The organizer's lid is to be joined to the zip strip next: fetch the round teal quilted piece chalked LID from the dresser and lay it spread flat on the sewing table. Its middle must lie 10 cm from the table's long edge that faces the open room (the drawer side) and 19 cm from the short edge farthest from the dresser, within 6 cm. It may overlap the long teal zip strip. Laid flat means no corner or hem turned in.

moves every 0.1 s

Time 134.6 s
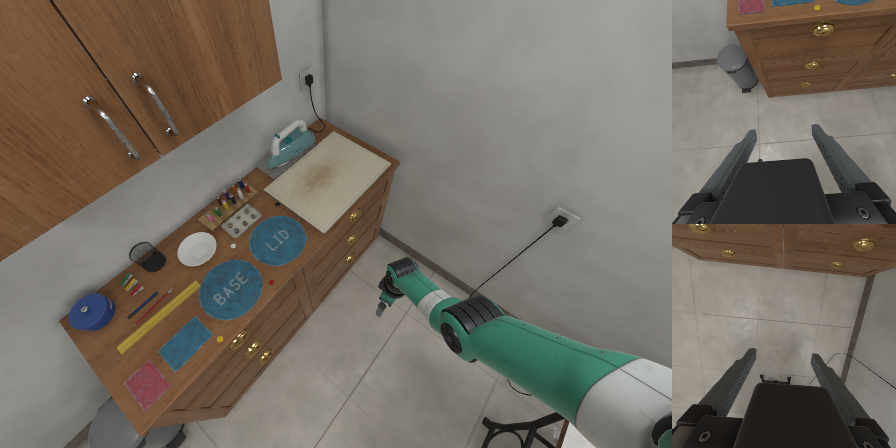C558 R539726318500600500564500577080e555622277 L458725204463588531564500577080e516631155

hold
B499499502
B498497508
B495493517
B493489527
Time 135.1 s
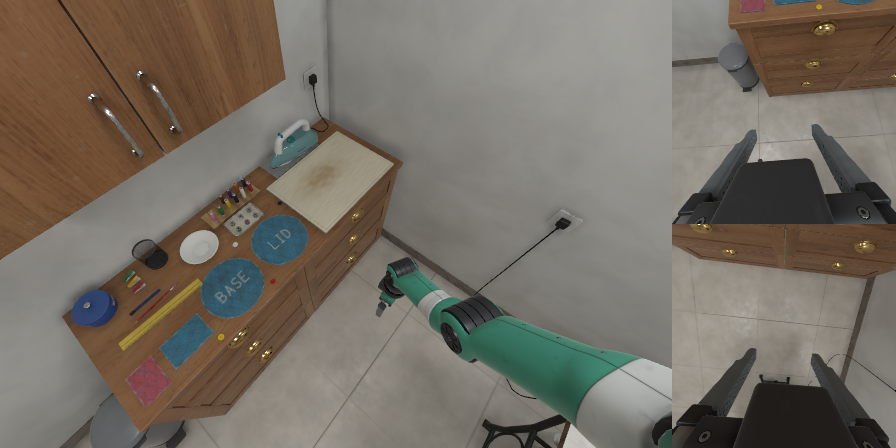C558 R539726318500600500564500577080e555622277 L458725204463588531564500577080e516631155

B490485535
B488482543
B486478551
B485475559
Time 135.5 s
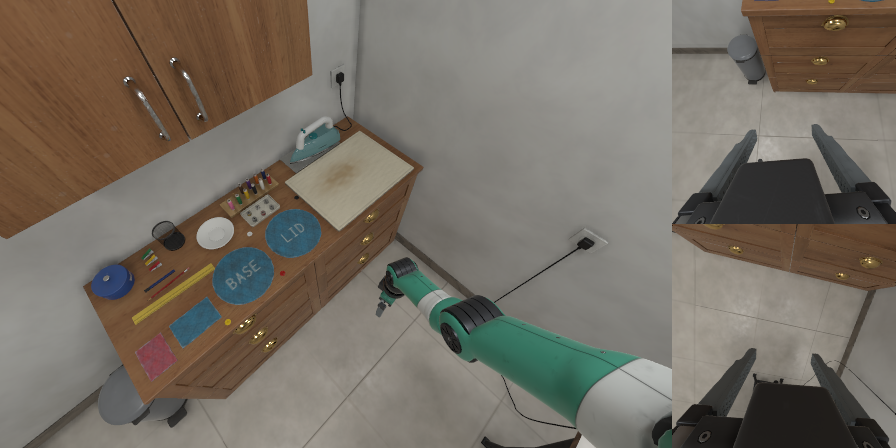C558 R539726318500600500564500577080e555622277 L458725204464588531564500577080e516631155

B483472565
B482470570
B480468575
B480466580
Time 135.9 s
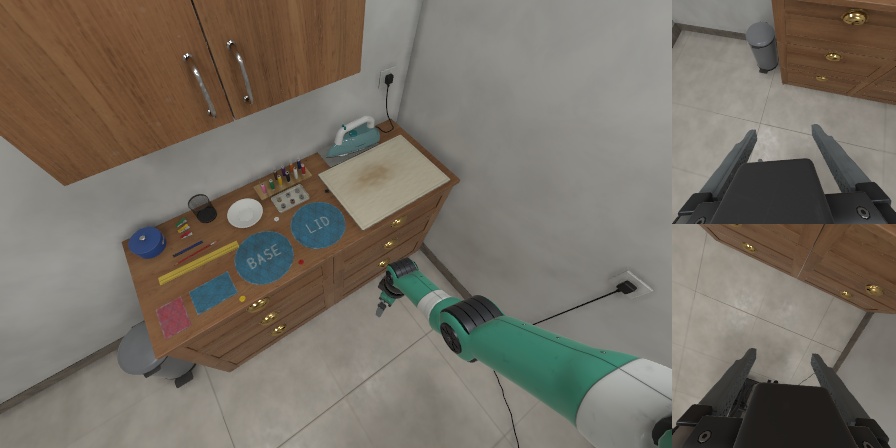C558 R539726318500600500564500577080e555622277 L458725204464588531564500577080e516631155

B479464583
B478463585
B478463587
B478463588
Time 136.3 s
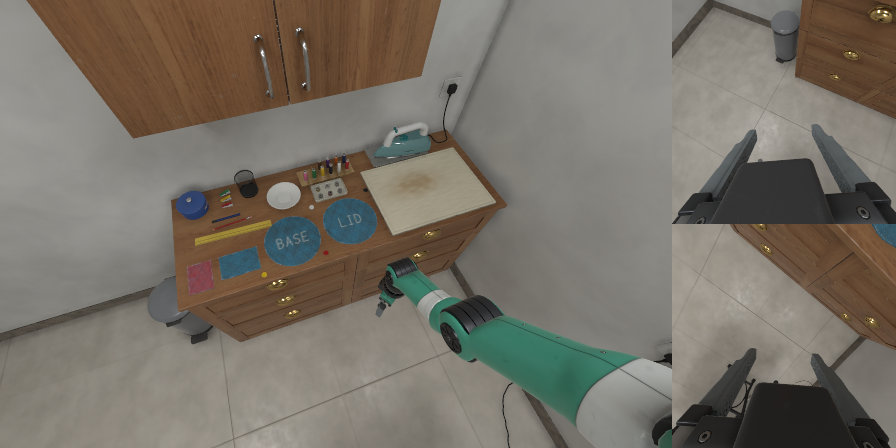C558 R539726318500600500564500577080e555622277 L458725204464588531564500577080e516631155

B478463587
B478463585
B479464583
B480466580
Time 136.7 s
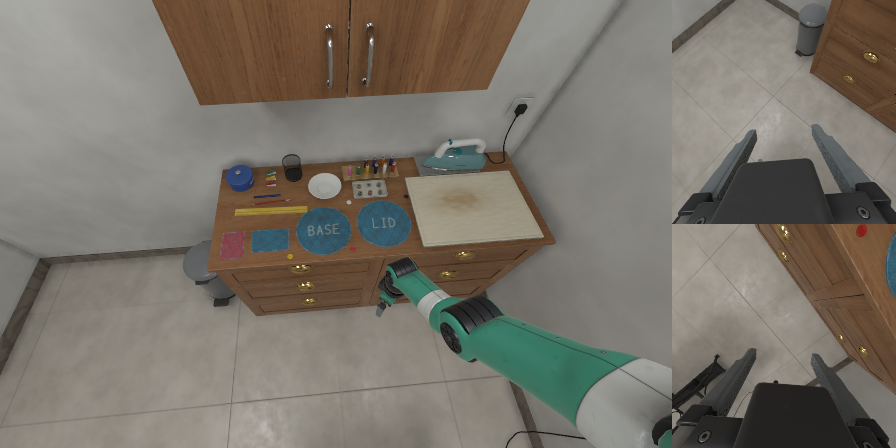C558 R539726318500600500564500577080e555622277 L458725204464588531564500577080e516631155

B481468576
B482470570
B483472565
B484475558
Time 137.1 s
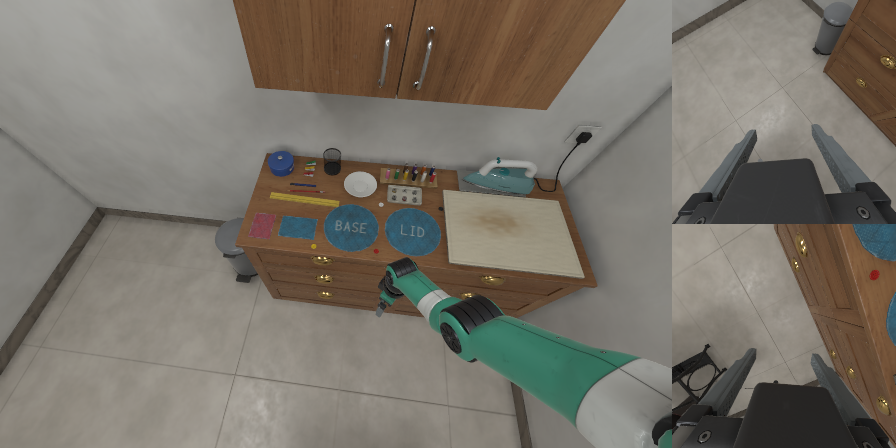C558 R539726318500600500564500577080e555622277 L458725204464588531564500577080e516631155

B486479551
B488482543
B490485536
B493489527
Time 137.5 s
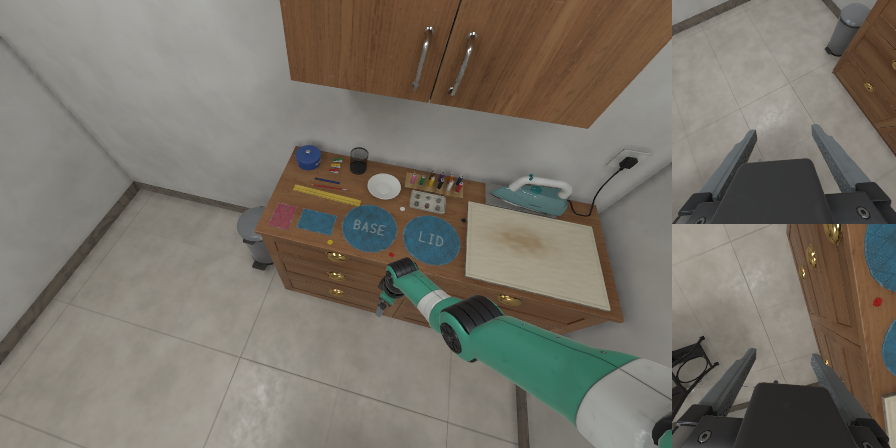C558 R539726318500600500564500577080e555622277 L458725204464588531564500577080e516631155

B495493518
B498496509
hold
hold
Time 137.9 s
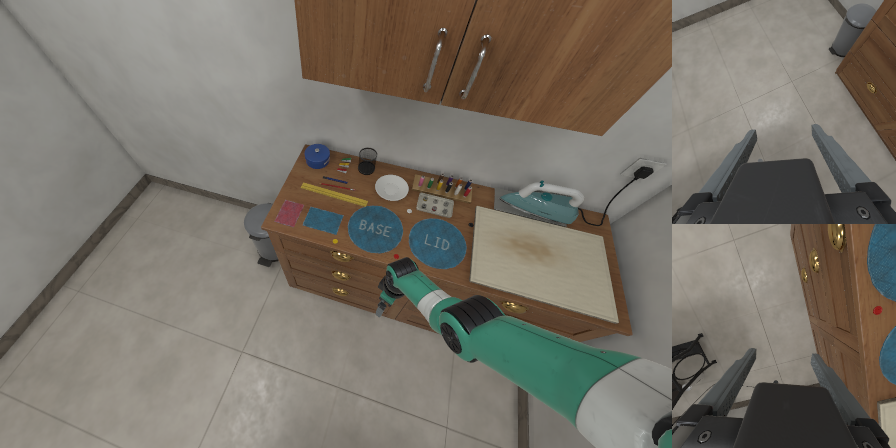C558 R539726318500600500564500577080e555622277 L458725204463588531564500577080e516631155

hold
hold
hold
R500500501
R501498506501502501500
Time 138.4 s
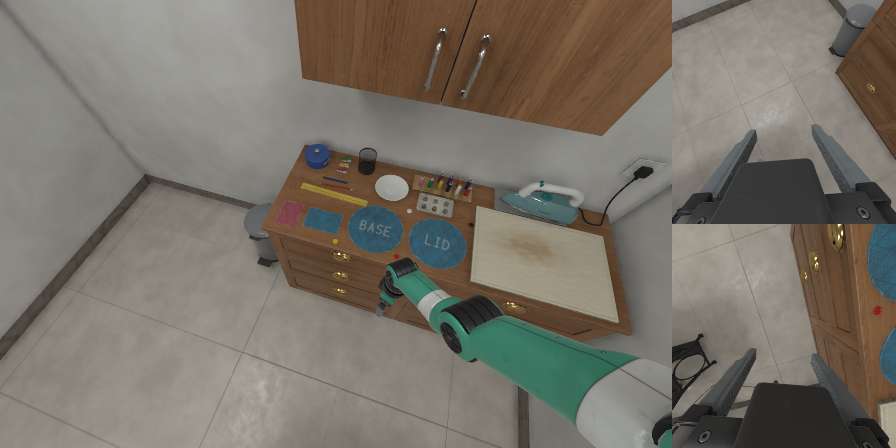C558 R539726318500600500564500577080e555622277 L458725204463588531564500577080e516631155

R504494517504506502500
R509488533509511503500
R517480550514517505500
R527471564518523506500
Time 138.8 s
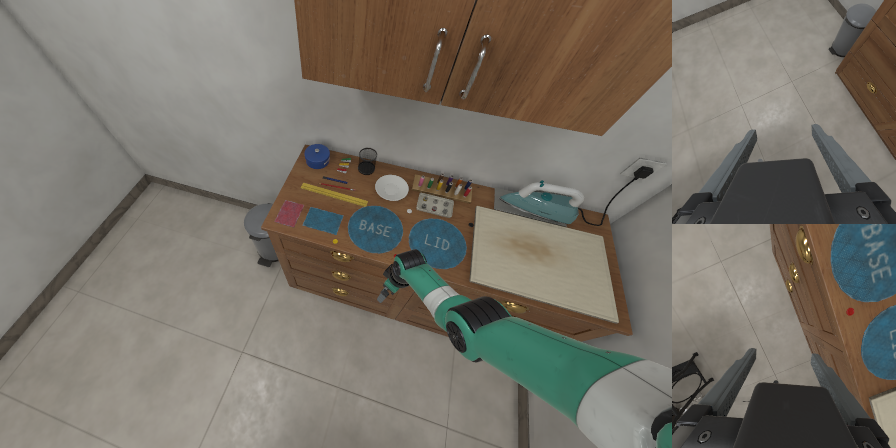C558 R542723327497600509572496569080e557622277 L458725204464588531564500577080e516631155

R540460574522528507500
R554449580525532508500
R568437579528534508500
R582427572530535508500
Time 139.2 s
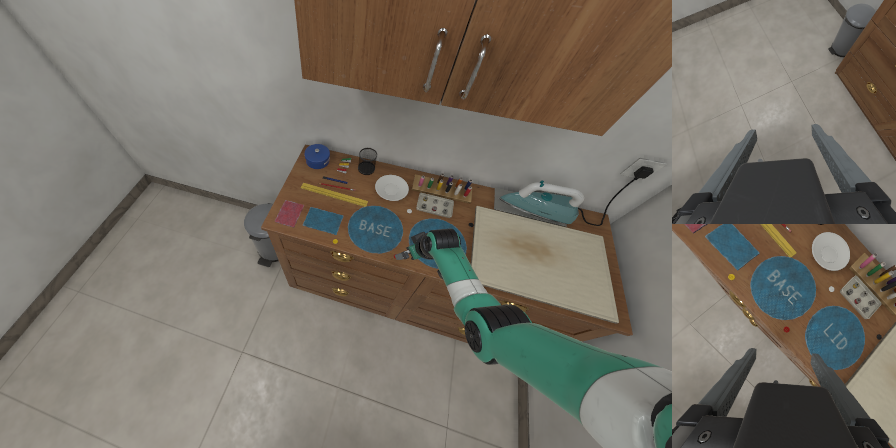C558 R562703356497591541594489531080e566624275 L458725204464588531564500577080e516631155

R591419561531535507500
R596415546531534506500
R595414531530532505500
R589419516527528504500
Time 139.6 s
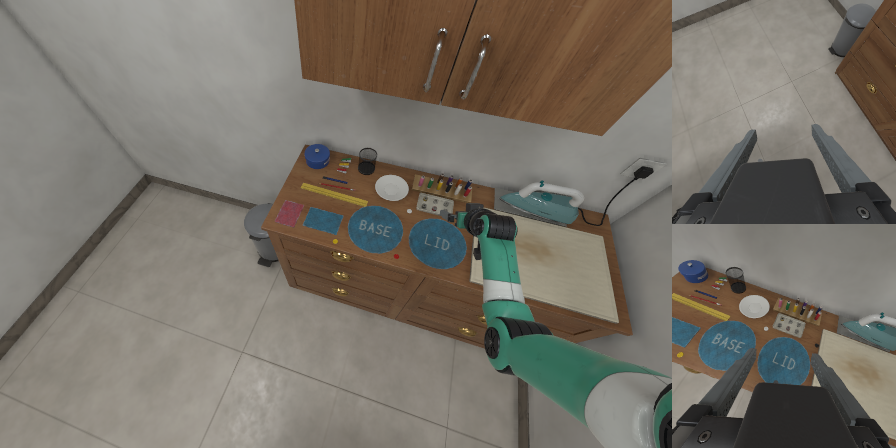C558 R595674371513571569599493488080e574626270 L458725204464588531564500577080e516631155

R577427505524524502500
R562440498519519501500
R545455495515514500500
R527473496509508500500
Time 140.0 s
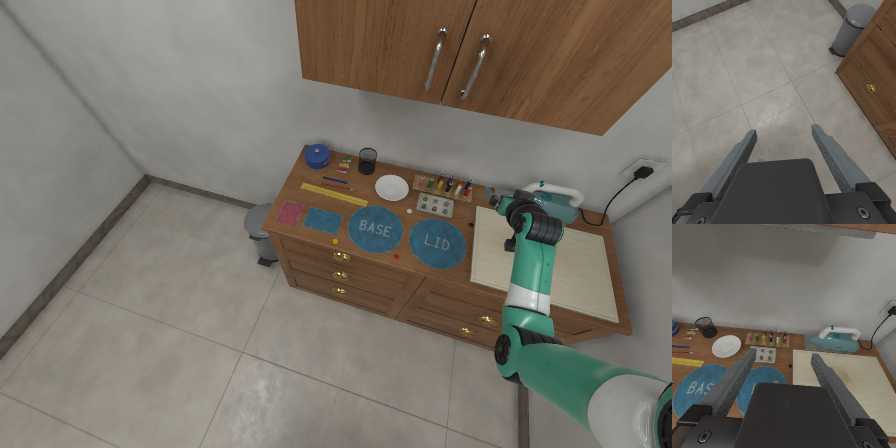C558 R615654371528556578594500467080e577628266 L458725204464588531564500577080e516631155

R512488498
hold
hold
R500500500
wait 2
R500502500 L500502500
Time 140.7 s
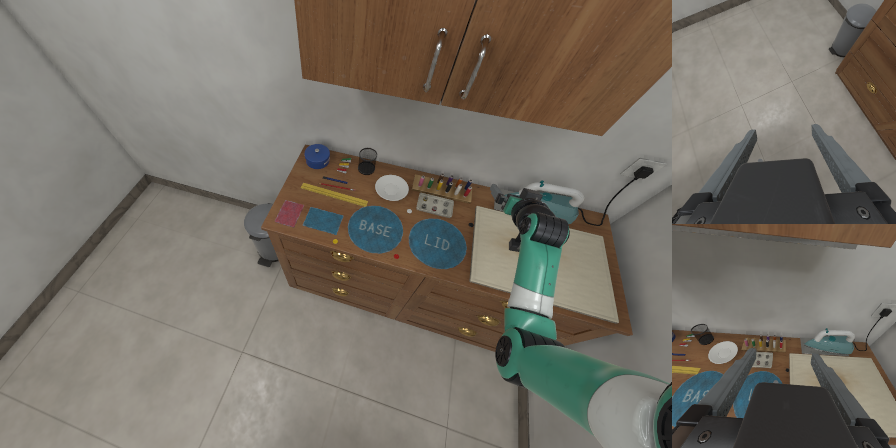C558 R617653370530554579594500465080e578628265 L458725204463588531564500577080e516631155

R500506500e500506500 L500506500e500506500
R500511500e500512500 L500511500e500511500
R500516500e500517500 L500515500e501517499
R500519500e500521500 L500519500e501520499
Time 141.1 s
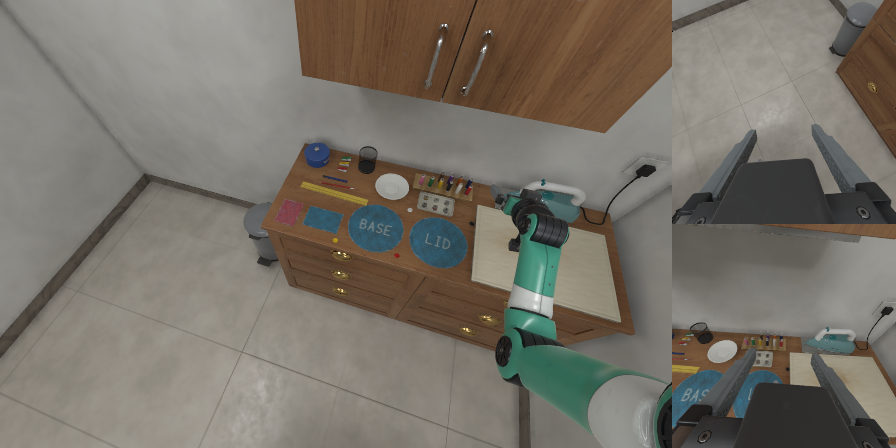C558 R617653370530554579594500465080e578628265 L458725204463588531564500577080e515631155

R500523500e500524500 L500524500e500524500
R500528500e500526499 L500528500e499526501
R500532500e499527499 L500532500e497527503
R500531500e499527499 L500531500e497527502
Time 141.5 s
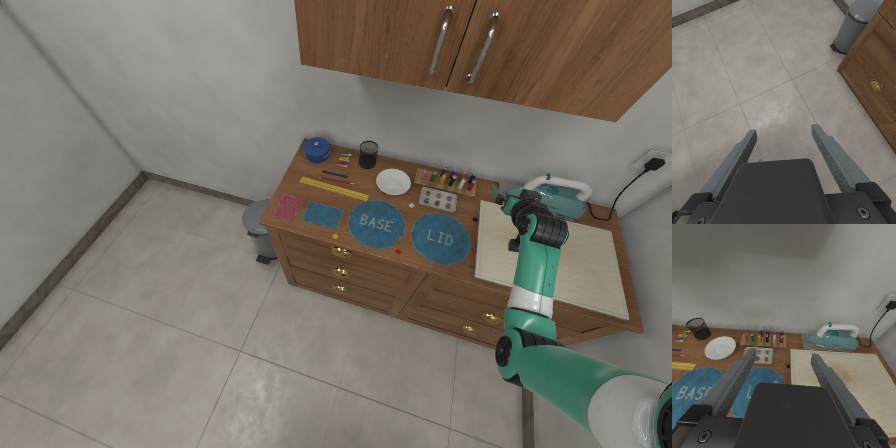C558 R617653370530554579594500465080e578628265 L458726204463588531564500577080e515631156

R500529500e499527499 L500529500e498527502
R500527500e500526500 L500526500e500526500
R500526500e500526500 L500526500e500526500
R500526500e500526500 L500526500e500526500
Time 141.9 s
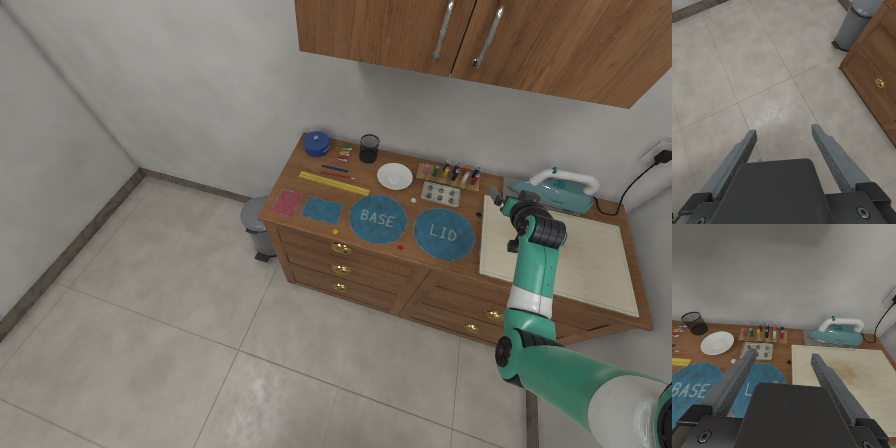C558 R617654370530554579594500465080e577628265 L458727204463588531564500577080e515631156

R500526500e500526500 L500527500e499526500
R500526500e500526500 L500525500e500526500
R500526500e500526500 L500526500e500526500
R500526500e500526500 L500525500e500526500
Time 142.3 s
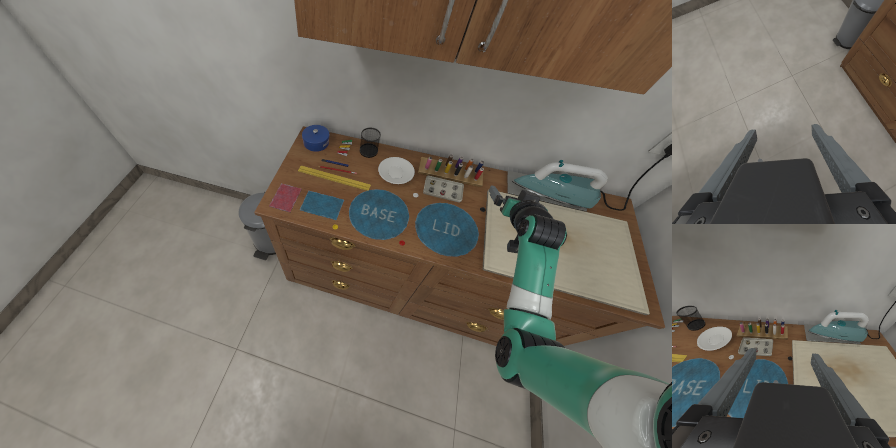C558 R617654370530554579594500465080e577628265 L458727204463588531564500577080e515631156

R500525500e500526500 L500525500e500526500
R500526500e500526500 L500526500e500526500
R500526500e500526500 L500526500e500526500
R500525500e500526500 L500526500e500526500
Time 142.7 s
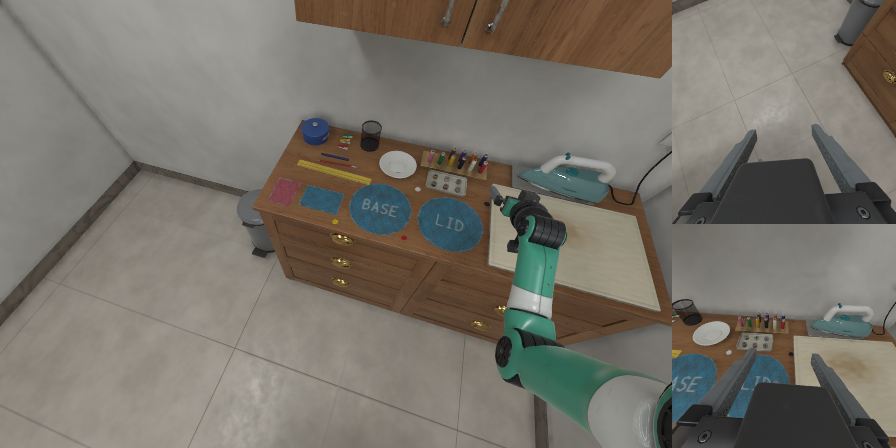C558 R617654370530554579594500465080e577628265 L458727204463588531564500577080e515631156

R500524500e500526500 L500524500e501526500
R500526500e500526500 L500526500e500526500
R500526500e500526500 L500526500e500526500
R500526500e500526500 L500526500e500526500
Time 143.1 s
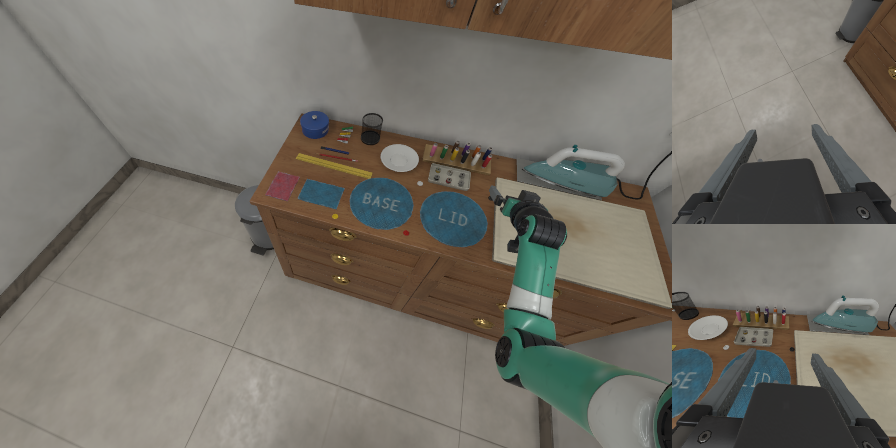C558 R617654370530554579594500465080e577628265 L458727204463588531564500577080e515631156

R500526500e500526500 L500526500e500526500
R500527500e500526500 L500527500e500526500
R500526500e500526500 L500526500e500526500
R500525500e500526500 L500525500e500526500
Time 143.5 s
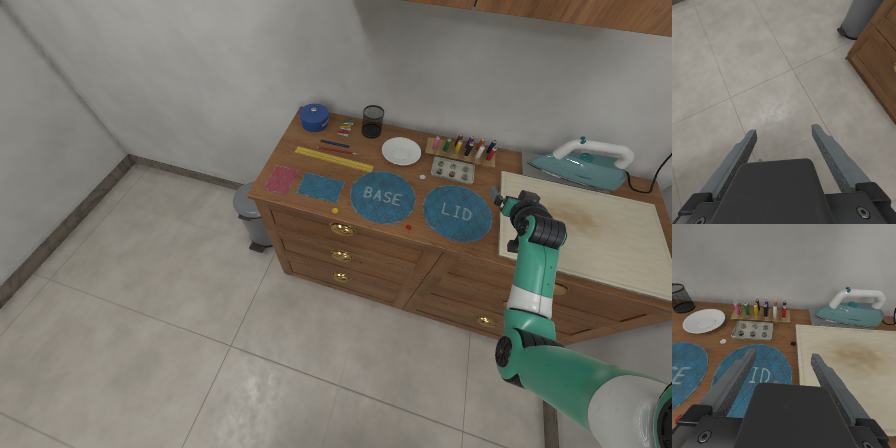C558 R617654370530554579594500465080e577628265 L458727204463588531564500577080e514631156

R500525500e500526500 L500525500e500526500
R500526500e500526500 L500526500e500526500
R500527500e500526500 L500526500e500526500
R500525500e500526500 L500525500e500526500
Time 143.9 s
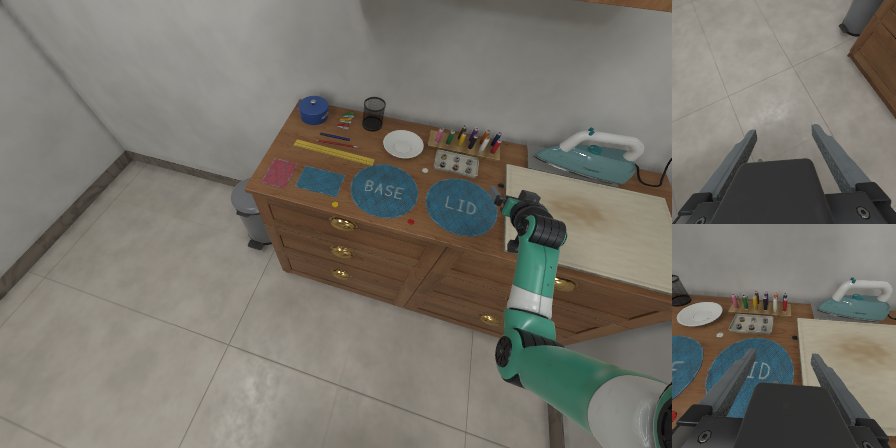C558 R617654370530554579594500465080e577629265 L458727204463588531564500577080e515632156

R500525500e500526500 L500525500e501526500
R500525500e500526500 L500525500e500526500
R500526500e500526500 L500527500e500526500
R500526500e500526500 L500526500e500526500
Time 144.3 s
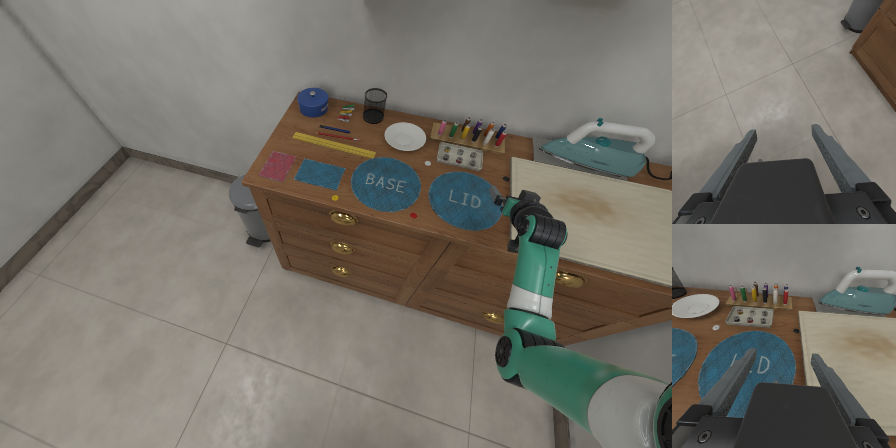C558 R617654370530554579594500465080e578629265 L458727204463588531564500577080e515632156

R500525500e500526500 L500525500e501526499
R500522500e500526500 L500521500e503525498
R500518500e500524500 L500518500e504523497
R500513500e500518500 L500514500e502518498
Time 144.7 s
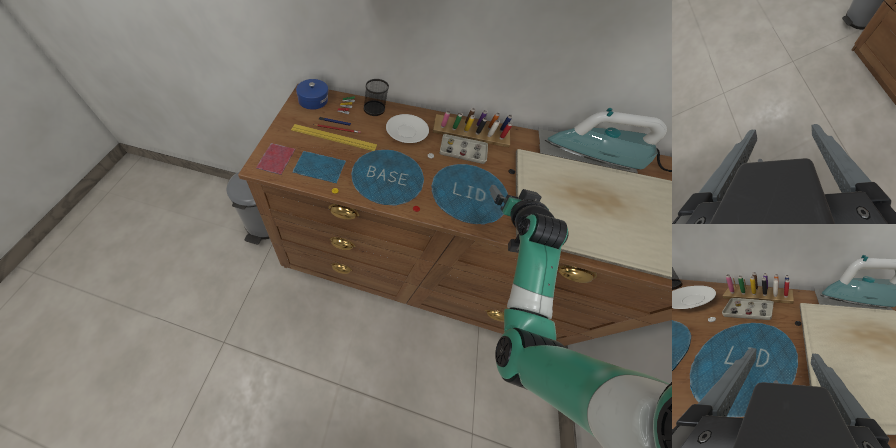C558 R617653370530554579594500465080e578629265 L458726204463588531564500577080e515632156

R500509500e500511500 L500509500e501511499
L500505500
hold
hold
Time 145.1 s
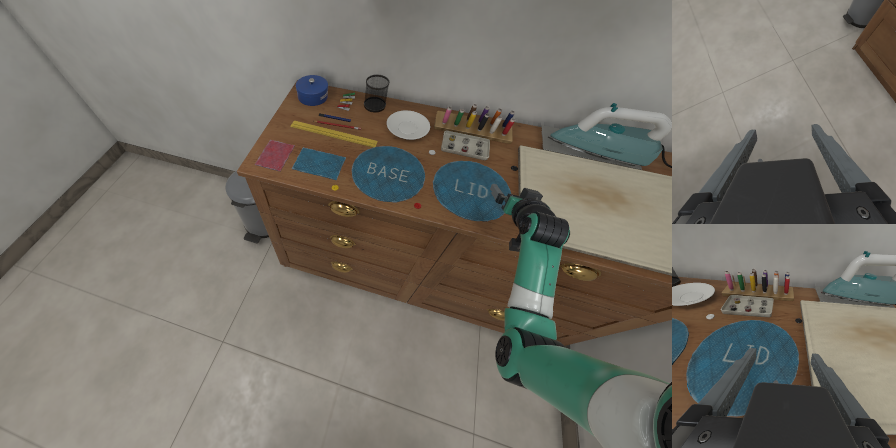C558 R617652370530554579594500465080e578628265 L458725204463588531564500577080e516631155

hold
R502507505497500501460
R504514512494501502500
R508524521489501504500
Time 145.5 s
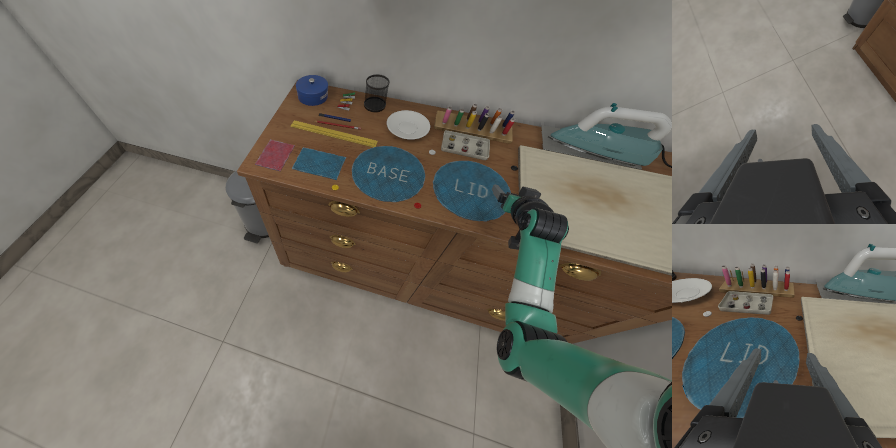C558 R618654372529556577594500465066e578627268 L458725204463588531564500577080e516631155

R510530526486501505500
R510532525485500506500
R508529520486500505500
R504524512488500504500
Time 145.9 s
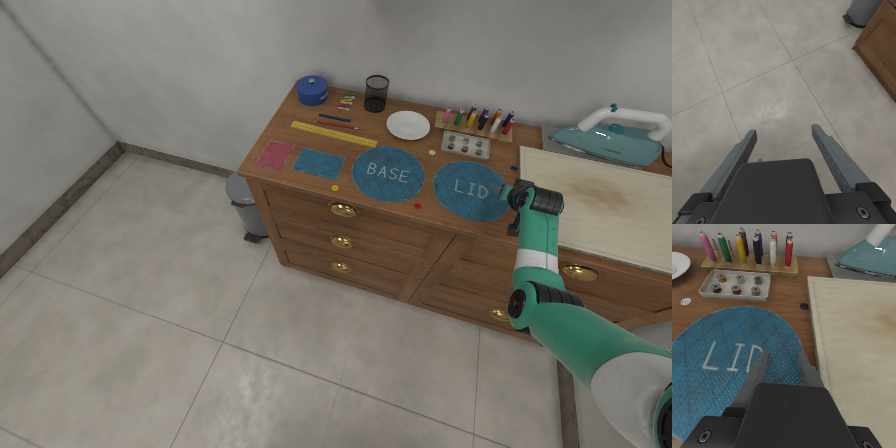C558 R621666381525571566593500464040e584619282 L458725204464588531564500577080e516631155

R502519506490500503500
R500515502492500503500
R500513500494500503500
R500509499496500502500
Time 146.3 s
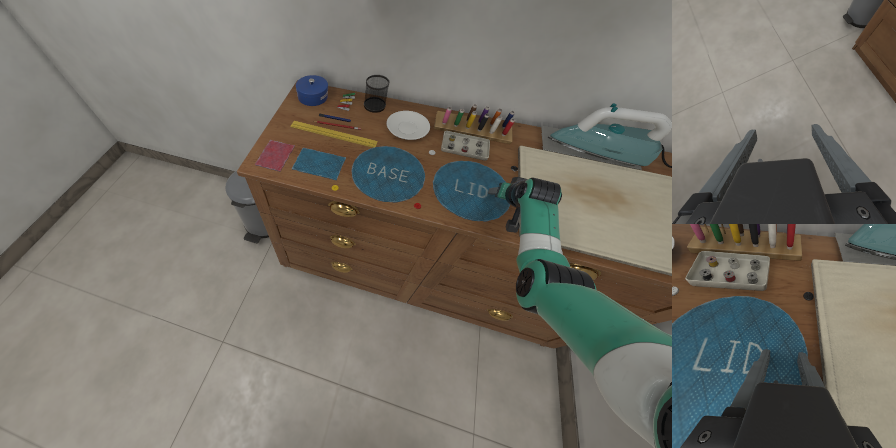C558 R622670382523577560593500464040e586613289 L458725204464588531564500577080e516631155

hold
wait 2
R499506497499500500495
hold
hold
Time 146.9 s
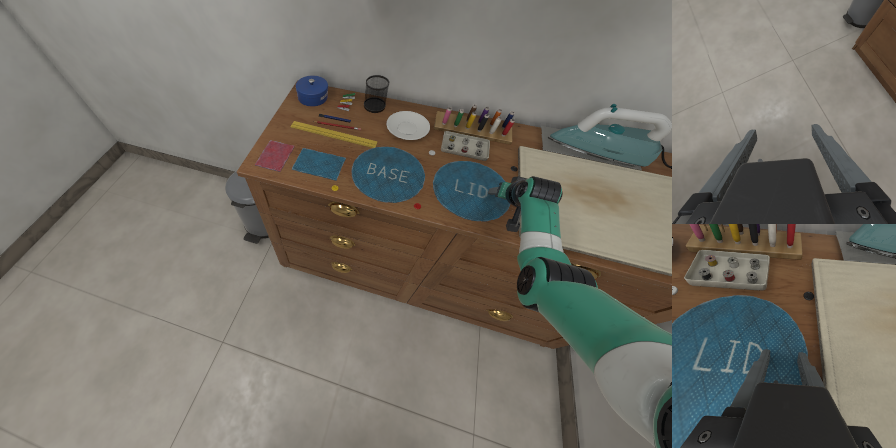C558 R622670382523578559593500464040e587612290 L458725204463588531564500577080e515631155

R499506497499500501504
R499506497498500501504
R499506497498500500504
R499506497499500500504
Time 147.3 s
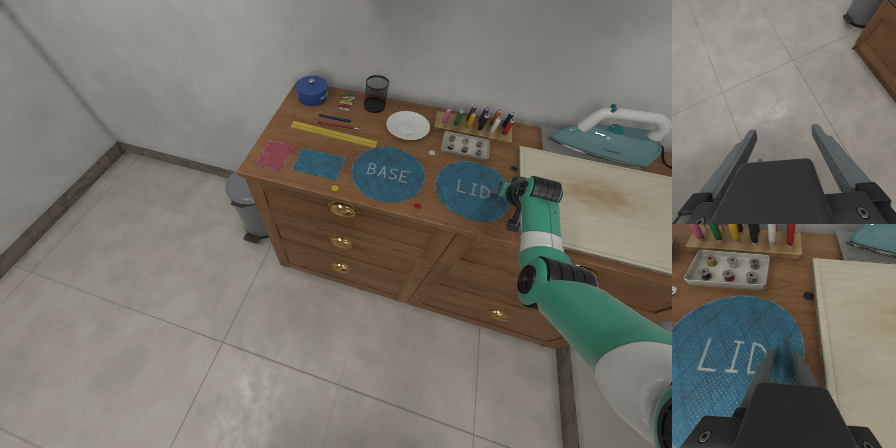C558 R622670382522578559593500464028e587612290 L458725204464588531564500577080e515631155

R499506497499500500504
R499506497499500501504
R499506497499500501504
R499506497499500500504
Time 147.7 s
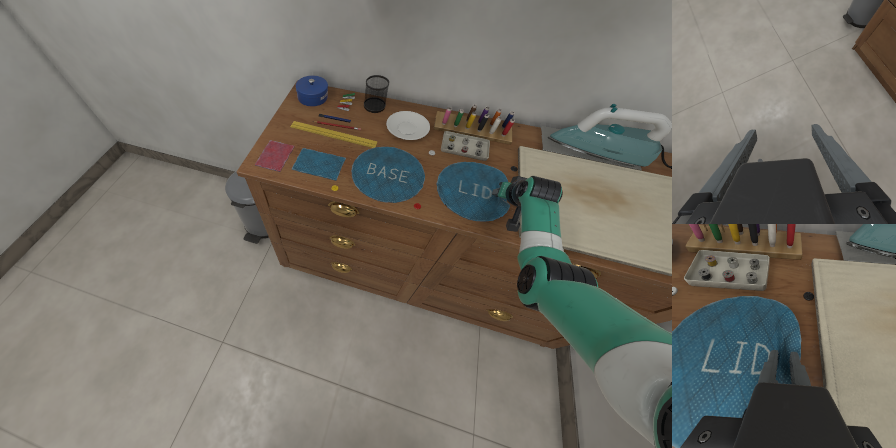C558 R622670383522578559593500464017e587612290 L458725204464588531564500577080e515631155

R498506497499500500504
R498506497499500500504
R498506497498500501504
R499506496498500501504
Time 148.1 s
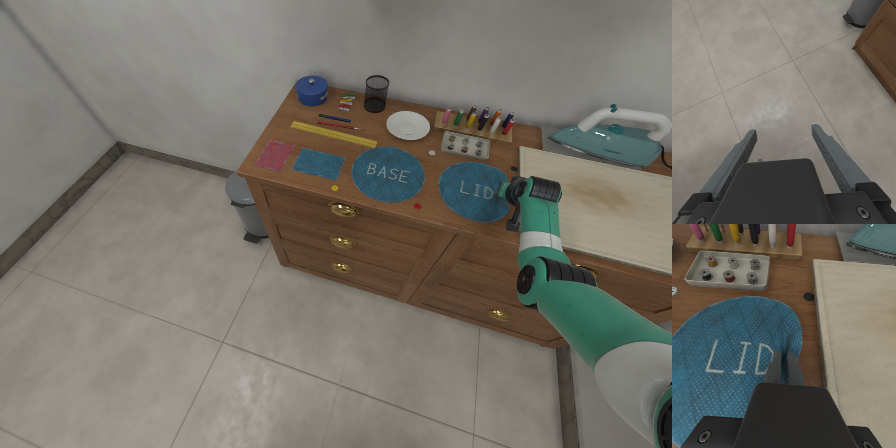C558 R622670383523577559593500464007e587612290 L458725204463588531564500577080e515631155

hold
R500506496499500500504
hold
R499504497
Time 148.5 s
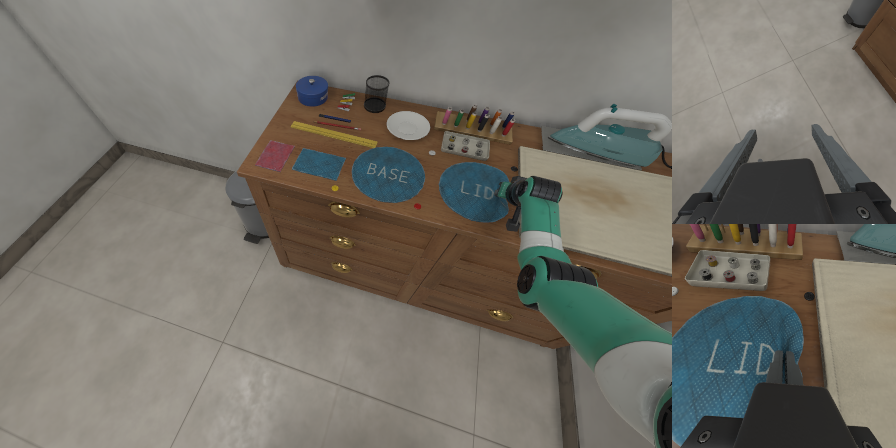C558 R622670383522578559593500464003e587612290 L458725204463588531564500577080e516631155

R497497498502500499500
R494487501505500498500
R489472506510500496500
R486459512514500495500
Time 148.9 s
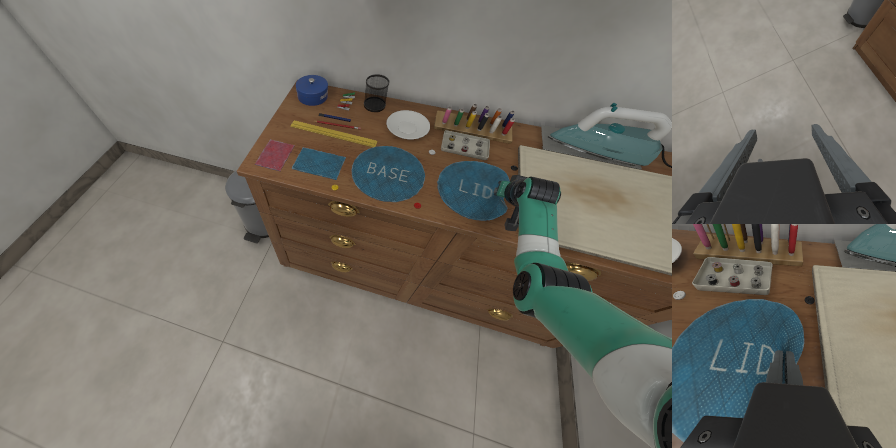C558 R620666383524574563593500464003e585614288 L458725204463588531564500577080e516631156

R483452516517499494500
R481449518517498495500
R477449521515497495500
R473449525513495496500
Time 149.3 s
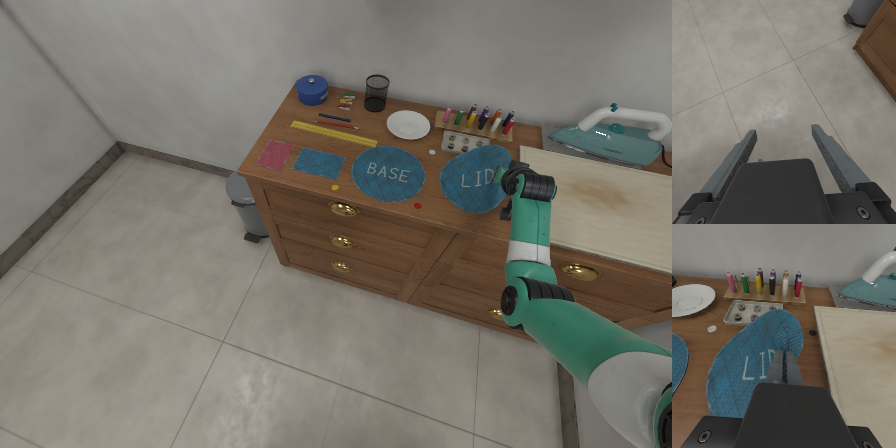C558 R615652388527561574594500465003e580618284 L458725204463588531564500577080e516631155

R470450528511494497500
R468451530510493498500
R468454529508492498500
R471459526507493498500
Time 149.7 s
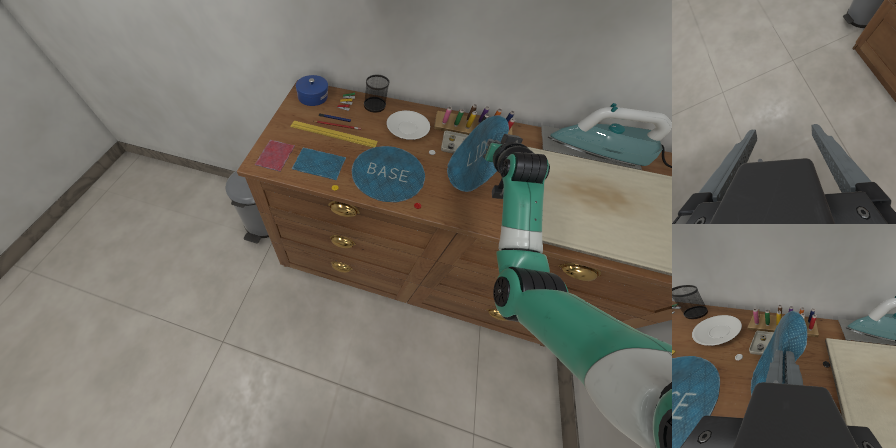C558 R605635398524550583596500472003e578615289 L458725204463588531564500577080e516631155

R477468521506494498500
R483477515504496499500
R490487509503497500500
hold
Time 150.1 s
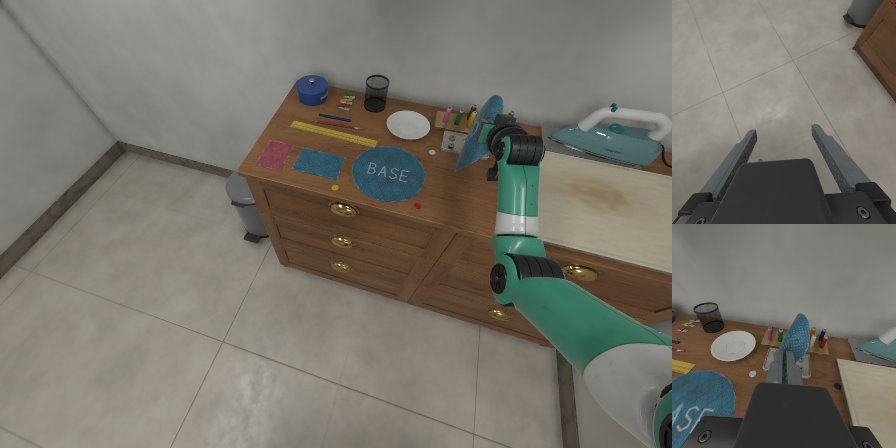C558 R597623405519544588598500479003e576612293 L458725204463588531564500577080e516631155

hold
hold
hold
hold
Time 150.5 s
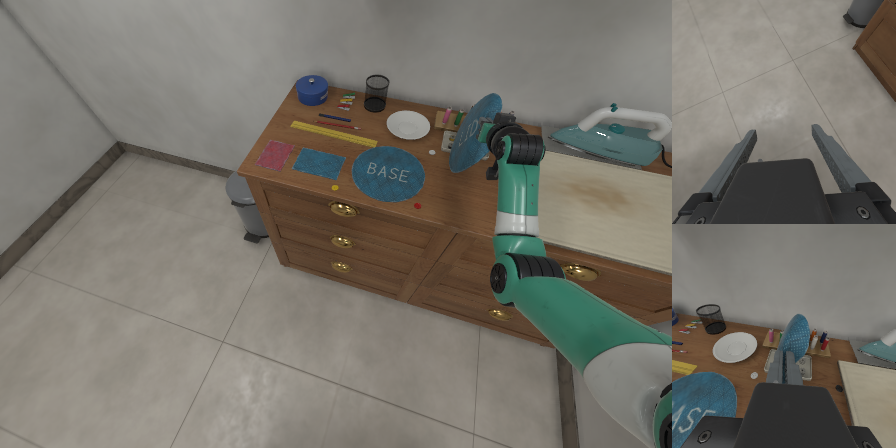C558 R596623405519544588598501479003e576612293 L458725204463588531564500577080e516631155

hold
B500502500
B499505500
B499511500
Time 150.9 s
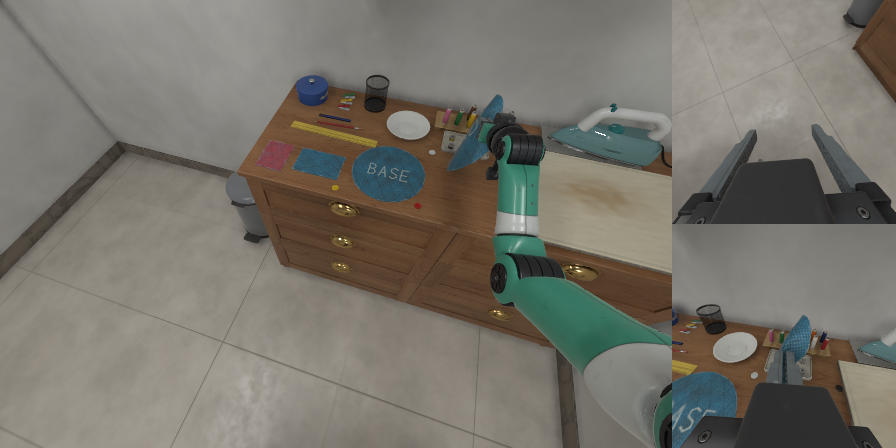C558 R596623405519544588598501479003e576612293 L458725204463588531564500577080e515631155

B498517500
B497523500
B496528500
R500500499 B495534500
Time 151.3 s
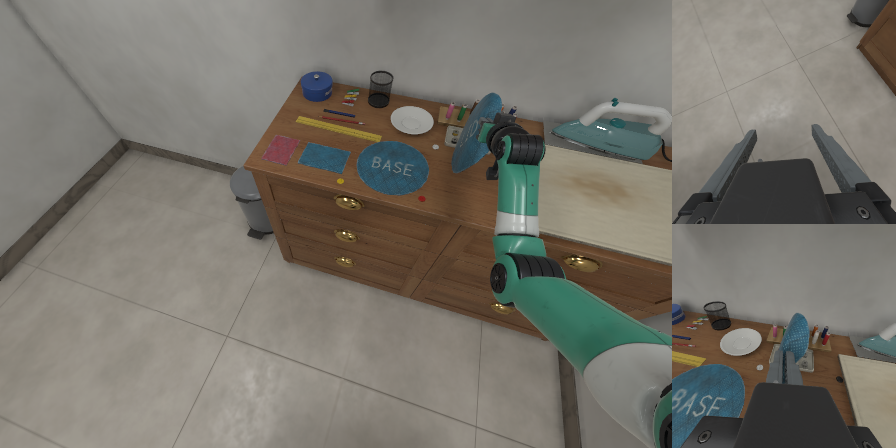C558 R596623405519544588598500479003e576612293 L458725204463588531564500577080e515631155

B495539500
B494544500
B494548500
B493553500
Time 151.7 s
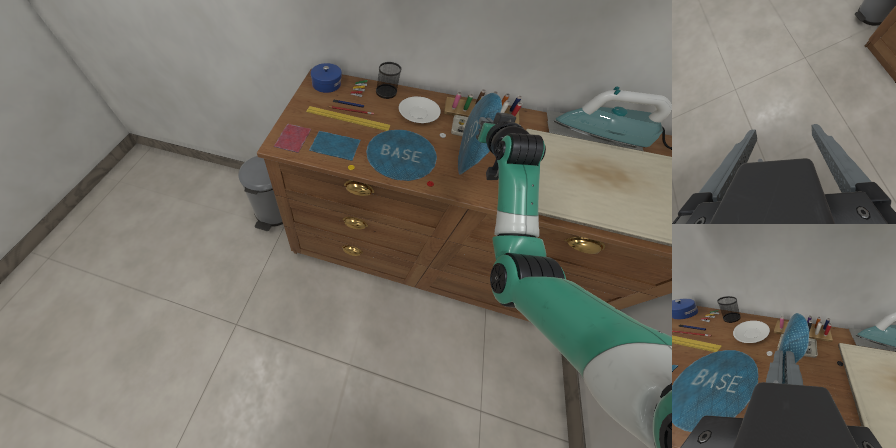C558 R596623405519544588598501479003e575612290 L458725204463588531564500577080e514631153

B493557500
B492561500
B491564500
B491568500
